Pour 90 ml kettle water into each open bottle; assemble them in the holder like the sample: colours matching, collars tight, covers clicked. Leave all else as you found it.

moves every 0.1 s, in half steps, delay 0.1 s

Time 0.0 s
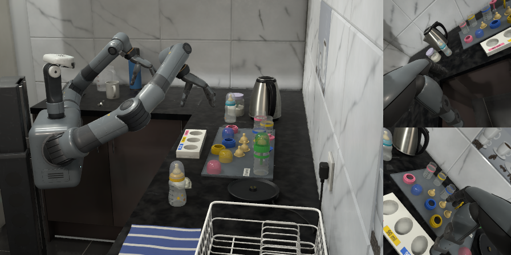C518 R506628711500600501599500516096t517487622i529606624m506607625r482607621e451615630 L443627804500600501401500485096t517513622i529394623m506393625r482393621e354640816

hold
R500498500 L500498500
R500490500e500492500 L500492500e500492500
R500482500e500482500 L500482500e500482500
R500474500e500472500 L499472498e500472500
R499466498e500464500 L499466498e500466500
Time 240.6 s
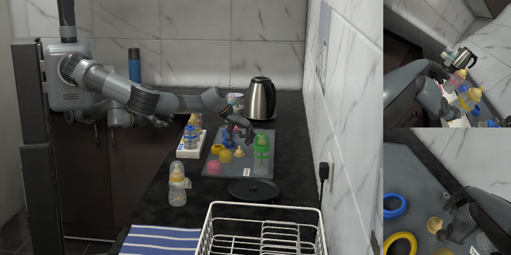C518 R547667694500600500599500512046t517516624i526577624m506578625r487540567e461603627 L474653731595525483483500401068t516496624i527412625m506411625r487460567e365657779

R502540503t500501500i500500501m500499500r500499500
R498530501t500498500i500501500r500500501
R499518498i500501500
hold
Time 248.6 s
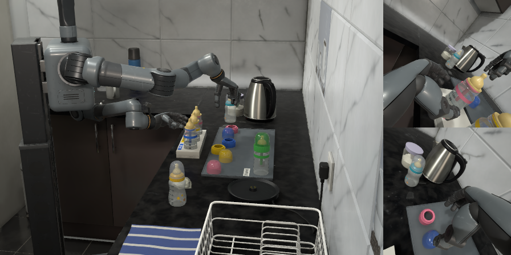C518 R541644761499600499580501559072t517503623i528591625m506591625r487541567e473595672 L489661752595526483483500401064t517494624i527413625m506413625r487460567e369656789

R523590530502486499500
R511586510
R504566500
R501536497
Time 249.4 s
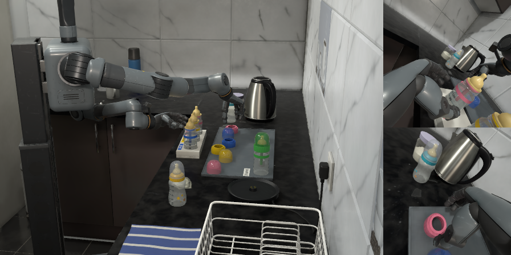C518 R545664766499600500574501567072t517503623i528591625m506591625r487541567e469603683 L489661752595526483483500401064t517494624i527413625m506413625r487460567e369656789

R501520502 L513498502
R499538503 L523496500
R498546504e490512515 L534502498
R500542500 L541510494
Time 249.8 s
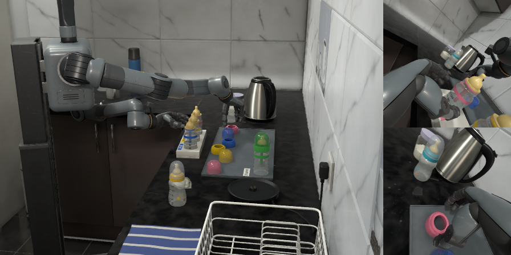C518 R545669767499600500574501567072t517503623i528591625m506591625r487541567e467605685 L493661752595526483483500401064t517494624i527413625m506413625r487460567e373656788

R500530500 L540510492
R500518500 L531508493
R500508500 L523506495
L515504498
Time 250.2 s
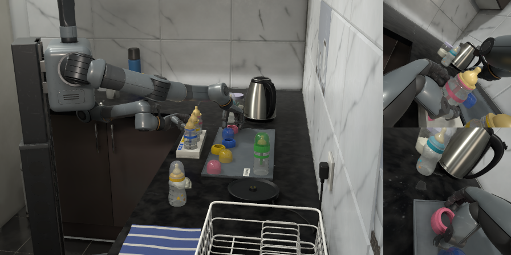C518 R545675767499600500574501567072t517503623i528591625m506591625r487541567e466606688 L500663750595526483483500401064t517494624i527413625m506413625r487460567e379657785

L509502499
hold
hold
hold
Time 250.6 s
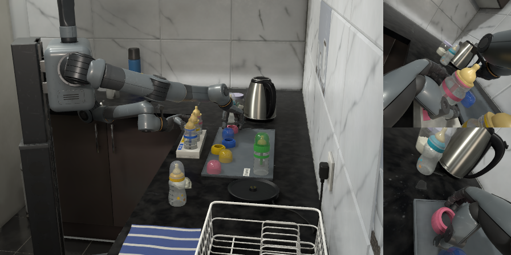C518 R545675767499600500574501567072t517503623i528591625m506591625r487541567e466606688 L502664750595526483483500401064t517494624i527413625m506413625r487460567e380657785

hold
hold
R500500500e503488498
Re508476498
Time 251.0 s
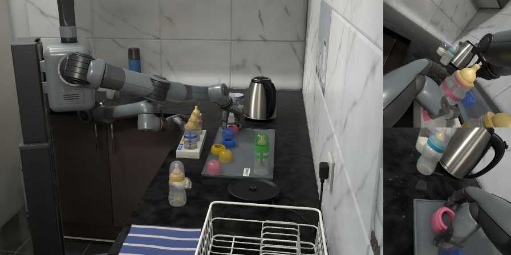C518 R545675767499600500574501567072t517503623i528591625m506591625r487541567e466606688 L502664750595526483483500401064t517494624i527413625m506413625r487460567e380657785

R499502498e508474498
Re507476500
Re507474503
R499500498
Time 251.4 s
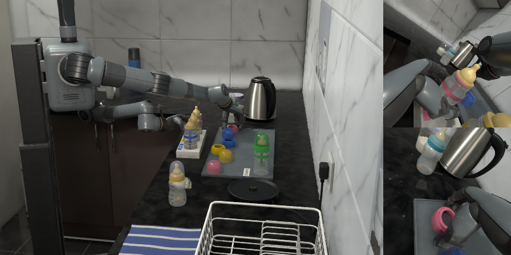C518 R545675767500600500574500567072t517503623i528591625m506591625r487541567e468600688 L502664750595526483483500401064t517494624i527413625m506413625r487460567e380657785

hold
hold
hold
Rt500507501i500498500m500496500 Lt500495500i500504500m500504500
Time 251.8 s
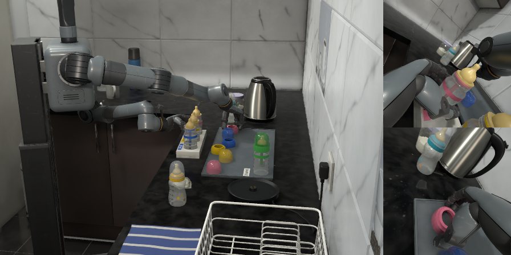C518 R545675767500600500574500567072t517503623i528591625m506591625r487541567e468599688 L502664750595526483483500401064t517494624i527413625m506413625r487460567e380657785

Ri500497500m500495500 Li500505500m500505500
Rt500506500 Lt500495500i500505500m500505500
Rt500503500i500497500m500495500 Lt500496500i500505500m500505500
Rt500503500i500497500m500495500 Lt500501500i500505500m500505500
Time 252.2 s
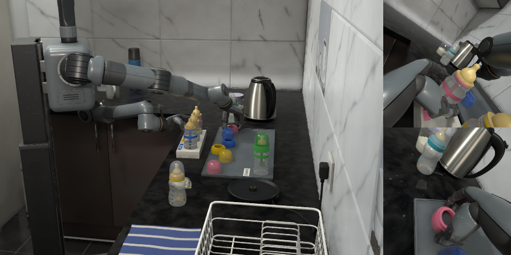C518 R545675767500600500574500567062t517510624i527588625m506587625r487541567e468599688 L502664750595526483483500401054t517489624i527418625m506418625r487460567e380657785

Rt500504500i500497500m500495500 Lt500501500i500501500m500505500
Ri500497500m500495500 Lt500493500i500502500m500502500
Rt500503500i500497500m500494500 Lt501482498i500506499m500505498r500500497
Rt500504500i500496500 Lt502474496i499511498m500509497
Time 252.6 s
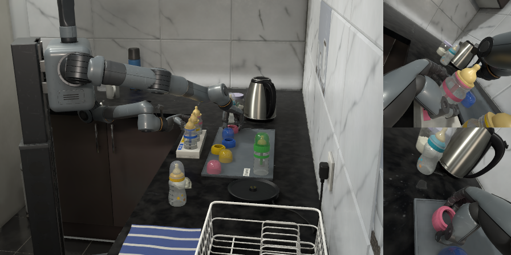C518 R545675767500600500574500567054t517512624i527584625m506582625r487541567e468599688 L502664750595526483483500401051t517489624i527420625m506421625r487460567e380657785

Rt500499500m500500499 Lm500510497r500500497
Ri500500499 Lt502475495i499514498m500513497r500500497
Rt500507499i500498499m500495499r500500499 Lt502476496r500500497
Rt501517498i500494500m500491499r500500497 Lr500500497
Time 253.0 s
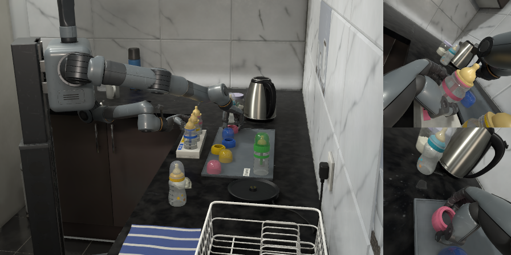C518 R545675767500600500574500567054t517512624i527583625m506581624r487541567e468599688 L502664750595526483483500401049t517486623i527421624m506421624r487460562e380657785

Rt502525496i499489500m500487498 Lr500500497
R500498500i499489499m500488497r500500497
R500490500t502525496i499488499m500486497r500500497 Lr500499498
R497476499500498500500r500500497
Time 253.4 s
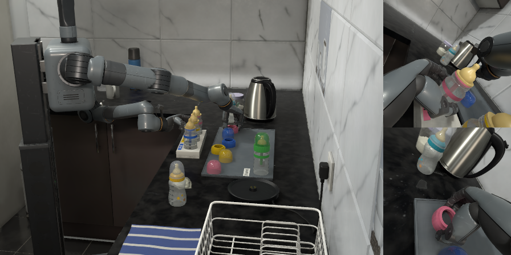C518 R545675767500600500574500567050t517514624i527581625m506579625r487541562e469599687 L502664750595526483483500401049t516487624i526421624m506421624r487459559e380657785

R487462494500490500500r500500497
R476452487500482500500r500500497 Lr500499499
R463446481500472500500e522454433
R454442479500466500500r500501498e517452431 Le503496505
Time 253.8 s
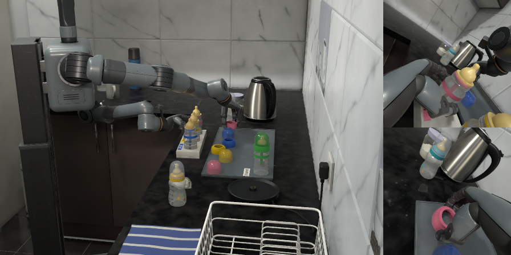C518 R541666765500600500568500574050t517514624i527581625m506579625r487541559e473592676 L502664750595526483483500401049t516487624i526421624m506421624r487458557e380657785

R452444478500464500500e511456437
R452446478501464502500e507468442
R452450478499464503500r500501499e502472450 Le500502500
R452446478498464501500
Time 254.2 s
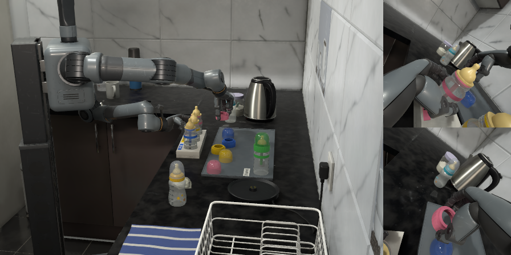C518 R531655760500600500546500589050t517514624i527581625m506579625r487542558e474584663 L502664750595525483483500401049t517487624i526421624m506421624r487458557e380657785

R453444480500466500500
R452448478499464503500
R454448479499464503500
R453448480498464501500
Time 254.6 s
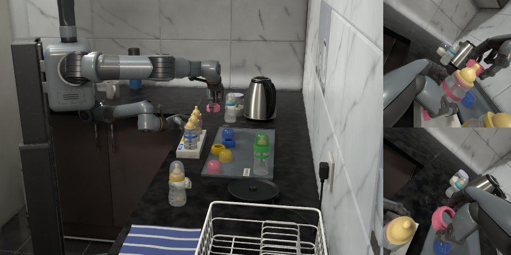C518 R521643756500600500521500598050t517514624i527581625m506579625r486542557e474579654 L502664750595526483483500401049t516487624i526421624m506421624r487458557e380657785

R453448480500464500500
R453450480501464502500
R454460479499464503500
R458486481498468501500e496494486
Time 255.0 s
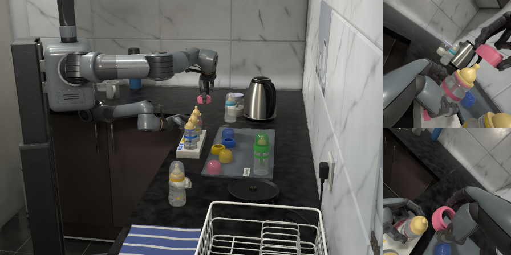C518 R510631751501600500492500600050t517514624i527581625m506579625r486542557e473577648 L502664750595526483483500401049t516487624i526421624m506421624r487458557e380657785

R468536486498476501500
R481568493499486503500
R492570498501494502500
R499548498500484500500
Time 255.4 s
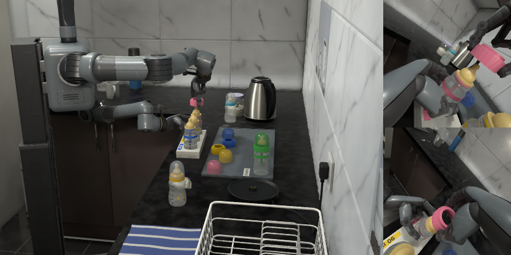C518 R505640749500600500480500598050t517514624i527581625m506579625r486542557e472582647 L502664750595526483483500401049t516487624i526421624m506421624r487458557e380657785

R500522500499452498500
R501506502499422498500e511522573
R501500502500412500500
R501500502498410501500
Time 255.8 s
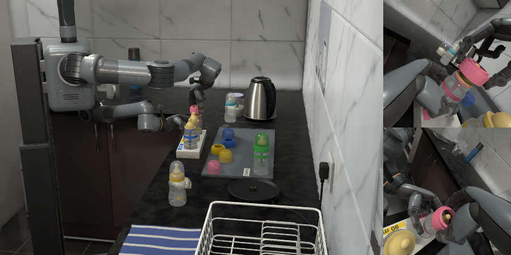C518 R505645748500600500442500582050t517514624i527581625m506579625r486542557e474587660 L502664750595526483483500401049t516487624i526421624m506421624r487458557e380655785

R501500502497410499500
R501496502499422498500
R500498500500458500500
hold
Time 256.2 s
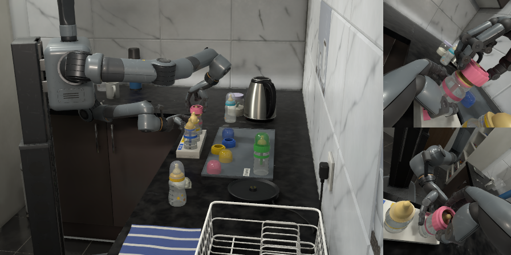C518 R505645749500600501406499535049t517514624i527581625m506579625r486542557e473588678 L502664750595526483483500401049t517487624i526421624m506421624r487458557e380656785

R501498497497500499500 Lt503475496i499513499m500512498r500499499
hold
hold
R498502501
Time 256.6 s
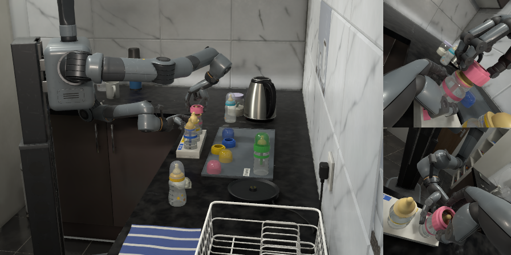C518 R505645748500600500406500534049t517514624i527581625m506579625r486542557e473588679 L502664750595526483483500401049t517486624i526421625m506421625r486457556e380656785

R495504503
R495506503
R497508502
R498510501
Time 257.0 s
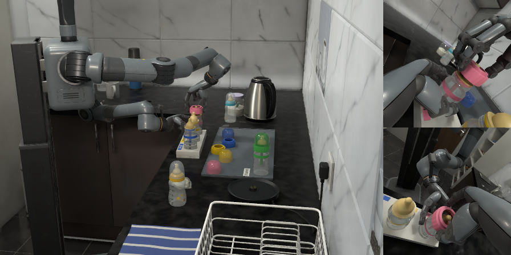C518 R504646749500600500406500534049t517514624i527581625m506579625r486542557e473589678 L502664750595526483483500401049t517487624i526421625m506421625r486457556e380656785

R498510501
R500510500
R500510500
R500510500
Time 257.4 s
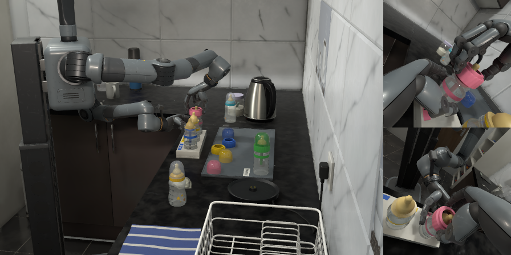C518 R504649749500600500406500534049t517514624i527581625m506579625r486542557e472590679 L502664750595526483483500401049t517487624i526421625m506421625r486457556e380656785

R500508500
R500508500
R500510500
R500510500
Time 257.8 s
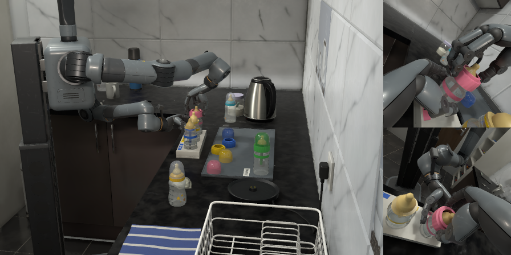C518 R504650749500600500406500534049t517514624i527581625m506579625r486542557e472591679 L502664750595526483483500401049t517487624i526421625m506421625r486457556e380656785

hold
R500500500 B500500500
hold
hold
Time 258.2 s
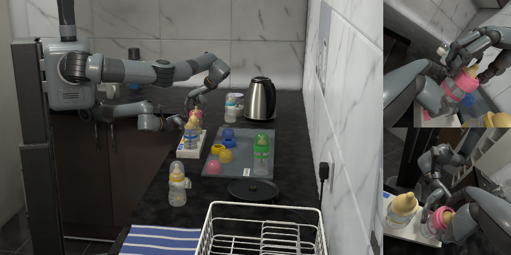C518 R504651749500600500406500534049t517514624i527581625m506579625r486542557e472591679 L502664750595526483483500401049t517486624i526421625m506421625r486457556e380656785

hold
hold
hold
R500500500502520499500t502529493i499486498m500484495 Lt503470493i499516497m500514496
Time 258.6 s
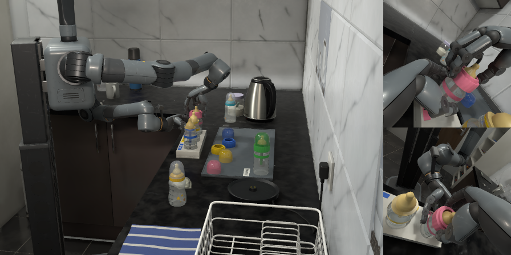C518 R504651749500600500406500534049t517514624i527581625m506579625r486542557e472591679 L502664750595526483483500401049t517486624i526421625m506421625r486457556e380656785

R500500500502544499500t503541487i499480496m500478492 Lt504459487i498522495m500520493
R501502497500570500500t504542486i498479496m500477492 Lt504457487i498523495m500521493
R501500497500588500500t505543485i498478496m500476492e502498396 Lt505456486i498524495m500522493
R499500498503596501500
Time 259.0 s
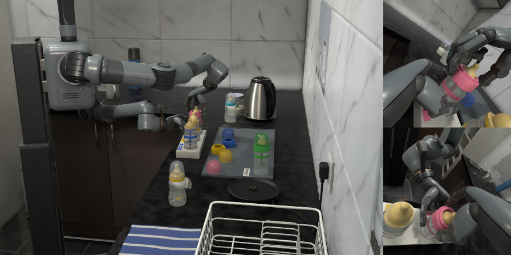C518 R504651749500600499426501567048t516515624i527581625m506579624r486542557e474592662 L502664750595526483483500402048t517486624i526421625m506421625r486457556e380656785

R497502499503598501500
R498500501501594502500
R498502501501588502500
R498502501501584502500
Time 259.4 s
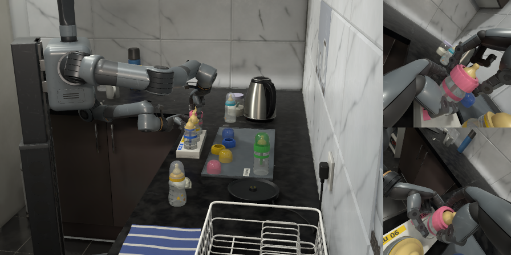C518 R505651749500600499488501599048t515515623i527580625m506579624r486542557e472588645 L502664750595526483483500402048t517486624i526421625m506421625r486457556e380656785

R496502500503582501500e490502468
R497502502503582501500t507543486
R498502501501588502500
R499502503498594501500
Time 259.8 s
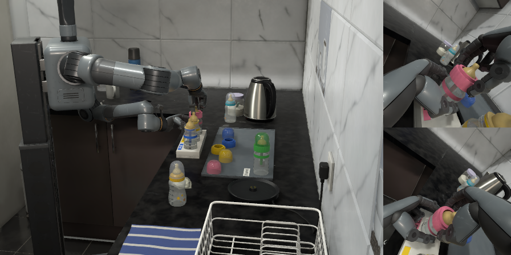C518 R504651749500600500548500588048t515515623i527580625m506579624r486542557e470591641 L502664750595526483483500402048t517486624i526421625m506421625r486457556e380656785

R500502504500598500500
R502502503500598500500e508534551
R501502502498598501500
R503502501497600499500
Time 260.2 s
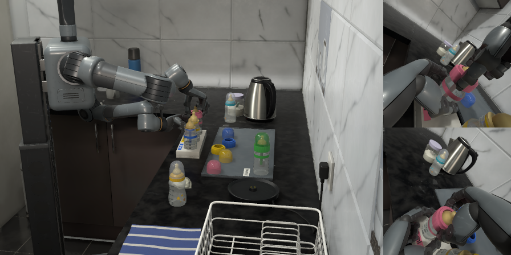C518 R504651749499600501593500536048t515515623i527580625m506579624r486542557e471598651 L502664750595526483483500402048t517485624i526421625m506421625r486457556e380656785

R504502502497602499500t508544485e504526591
R504502502498600501500
R503502501498600501500e494514595
R500504500498588501500e499486583
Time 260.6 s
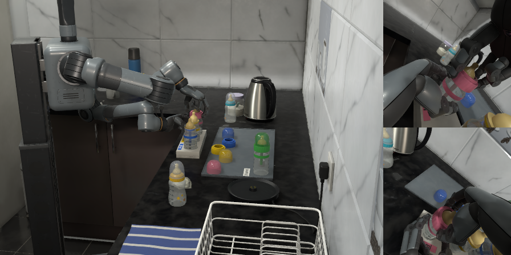C518 R504651749500600501593501464048t516515623i527580625m506579624r486542557e471603669 L502664750595526483483500401048t517485624i526421625m506421625r486457556e380656785

R500502500497552499500
hold
R502502499498504501500
hold
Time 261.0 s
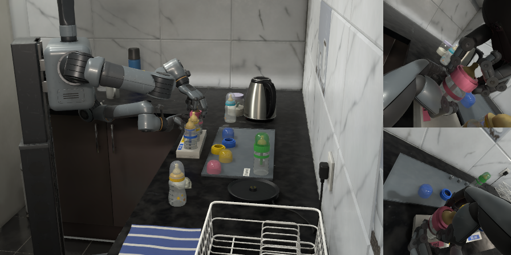C518 R504651749501600501577500436048t516515623i527580625m506579624r486542557e471601675 L502664750595526483483500401048t517485624i526421625m506421625r486457556e380656785

hold
R500500500500500500500
R500500500
hold
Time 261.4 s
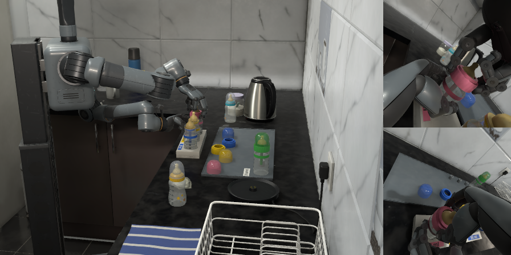C518 R504651749501600502577500436048t516515623i527580625m506579624r486542557e471601675 L502664750595526483483500401048t517485624i526421625m506421625r486457556e380656785

hold
Rt506534492i499484498m500482495
Rt502512499i500494500m500494499
Rt500499500i500501500m500501500
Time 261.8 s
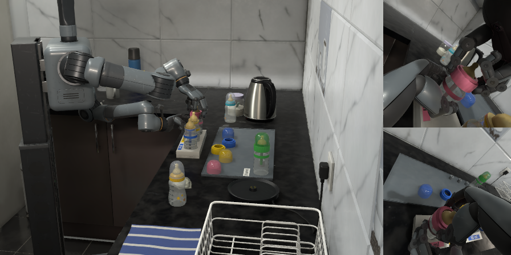C518 R504651749501600502577500436049t517514624i527581625m506579624r486542557e471601675 L502664750595526483483500401048t517485624i526421625m506421625r486457556e380656785

Rt500499500i500501500
Rt500499500i500502500m500502500
Rt500499500i500502500m500502500
Rt500495499i501505500m500505500r500499501 Lt503457486i498525494m500523493
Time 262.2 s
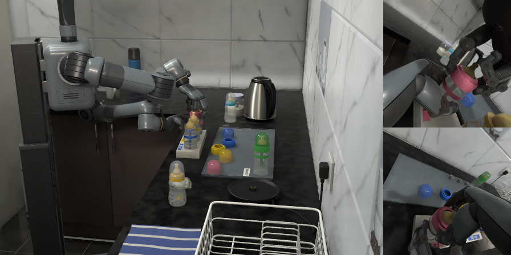C518 R504651749501600501577500436054t516511624i527583625m506581624r486542557e471601675 L502664750595526483483500401048t517485624i526421625m506421625r486457556e380656785

Rt501491499i501508500m500510500r500499505
Rt501494500i501505500r500498506
Rt500498501i500501500m500503500r500499506
R500500500498496501500i500498500m500498500r500499505
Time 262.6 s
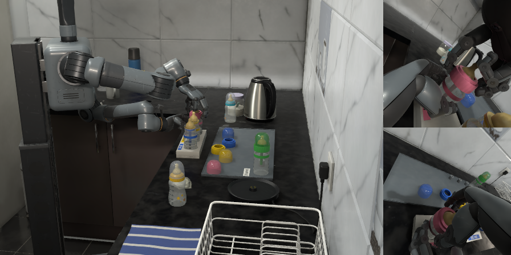C518 R504651749501600501577500436070t517504623i527590625m506590624r487541562e471601675 L502663750595526483483500401048t516486624i526421625m506421625r486457556e380656785

R500502500498478501500t500502500e509476483
R499502498498454501500r500500502e514462461
R501500497500424500500
R499500498500402500500
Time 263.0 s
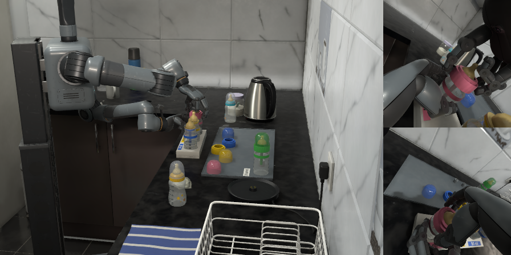C518 R504651750500600500594500465065t517506623i527588625m506588624r487540566e473595667 L502664750595526483483500402048t516486624i526421625m506421625r486457556e380656785

R498500497500392500500
R497500499500388500500
R497500499501390502500e489474416 Lt506456486
R499500498503392501500
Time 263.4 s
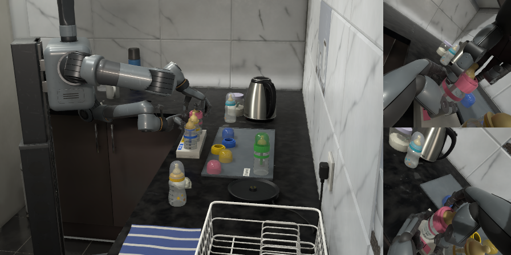C518 R504651749500600499594500535065t517506623i527588625m506588624r487540566e472591648 L502663750595526483483500401048t516486624i526421625m506421625r486457556e380656785

R500498500503398501500
R502498499503406501500e498458480
R503498501502414499500
R504498500502422499500
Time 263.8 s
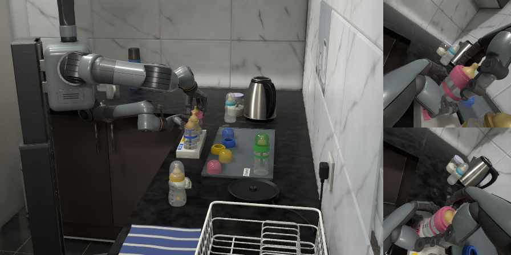C518 R504652749500600499545501589065t517506623i527588625m506588624r487540566e471582642 L502664750595526483483500401048t516486624i526421625m506421625r486457556e380655785

R504498500500428500500
R504496502500424500500e508520528
R500498504500418500500e507562538
R499500503500414500500
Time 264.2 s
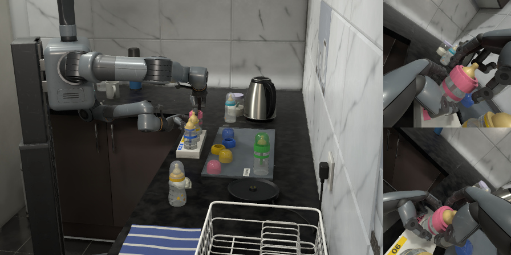C518 R505651749500600499490501599065t517506623i527588625m506588624r487540566e472586648 L502664750595526483483500401048t516486624i526421625m506421625r486457556e380656785

R502500499500404500500
R501498502499394498500
R499500503499390498500
R501500502497396499500
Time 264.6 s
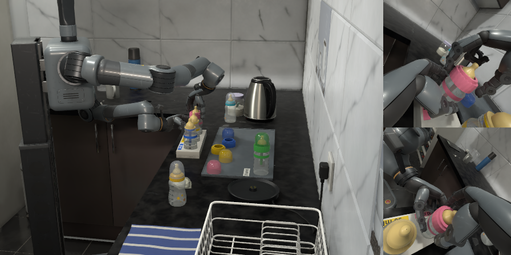C518 R504651749500600501426500567065t517506623i527588625m506588624r487540566e473592668 L502664750595526483483500401048t516486624i526421625m506421625r486457556e380656785

R500500500497436499500
R499498498497476499500
hold
hold
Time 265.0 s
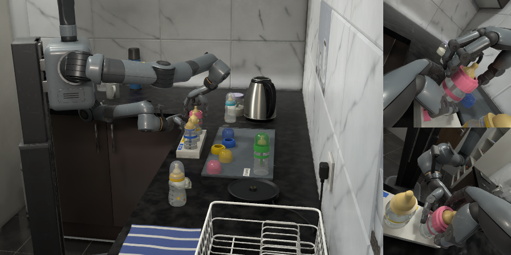C518 R504651749499600500406499534065t517506623i527588625m506588624r487540566e472592679 L502664750595526483483500401048t517486624i526421625m506421625r486457556e380656785

hold
hold
R497500502
R495500499
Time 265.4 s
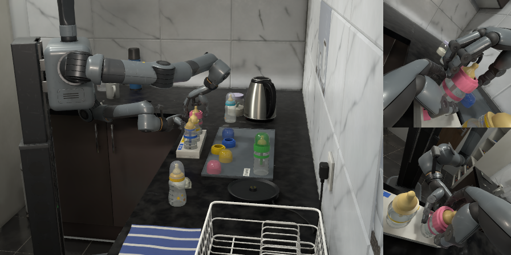C518 R504651749500600500406500534065t517506623i527588625m506588624r487540566e472592679 L502664750595526483483500401048t517486624i526421625m506422625r486457556e380656785

hold
hold
hold
Rt500503500i500498500m500497500
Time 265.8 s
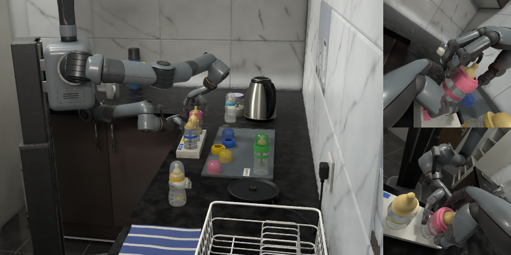C518 R504651749500600500406500534065t517506623i527588625m506588624r487540566e472592678 L502664750595526483483500401048t517486624i526421625m506421625r486457556e380656785

Rt500505500i500496500m500495500
R500500500t500505500m500495500
Rt500505500i500496500m500495500
Rt500499500i500496500m500495500
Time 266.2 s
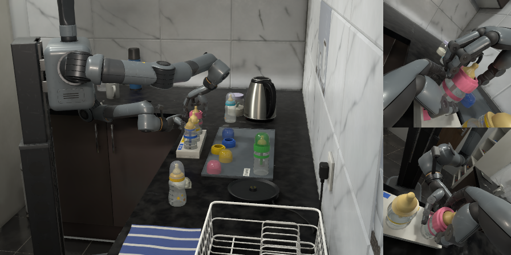C518 R504651749500600500406500534057t517510623i527584625m506583624r487540566e472592678 L502664750595526483483500401048t517486624i526421625m506421625r486457556e380656785

Rt500499500i500496500m500495500
Ri500495500m500499500
Ri500495500m500501500
R500500500t500501500i500500499m500499500
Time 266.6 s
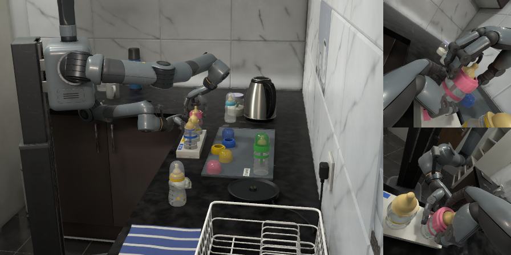C518 R503651749500600500406500534054t517509623i526579625m506580625r487540566e472592678 L502664750595526483483500401048t517486624i526421625m506421625r486457556e380656785

Rt501518499i500493499m500492499r500500499
Rt502534494i499485498m500484496r500500497
Rt504544488i498478496m500479493
R500500500500504500500r500500497
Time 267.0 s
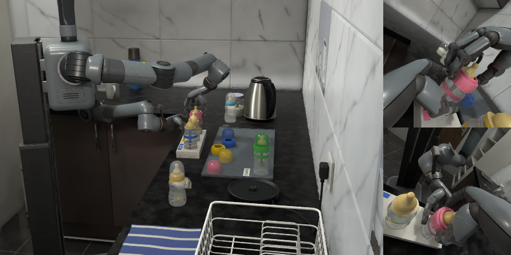C518 R504651749500600500406500534049t516513624i526578625m506578624r487540564e472592678 L502664750595526483483500401048t517486624i526421625m506421625r486457556e380656785

R498500501500522500500t505543487i498476495m500477493r500500497e505494469
R498500501500544500500r500500497
R499500498502568499500r500500497
R499500498503588501500
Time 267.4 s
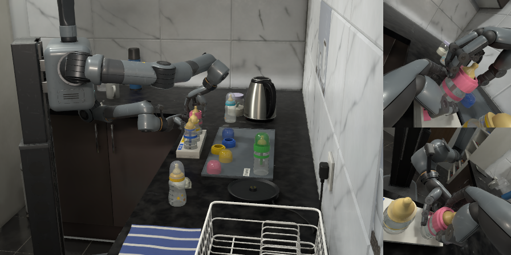C518 R504651749500600499416501554049t516512624i526578625m506578625r487540561e474591668 L502664750595526483483500402048t517486624i526421625m506421625r486457556e380656785

R499502498503598501500r500501497e496494397
R497502499501598502500
R497502499501590502500
R497502499503586501500r500501499e490466441
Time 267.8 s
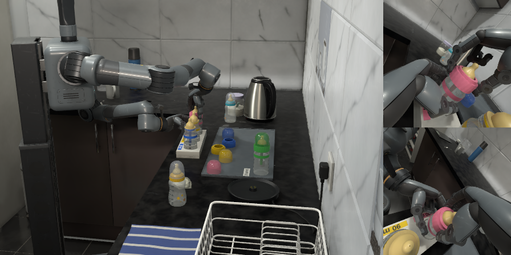C518 R504651749500600499471501596049t515513624i526578625m506578625r487541558e472589648 L502664750595526483482500402048t516486624i526421625m506421625r486457556e380656785

R497502499503582501500e490476457
R497502499501578502500 Le502500499
R496502500500578500500
R496504500500584500500
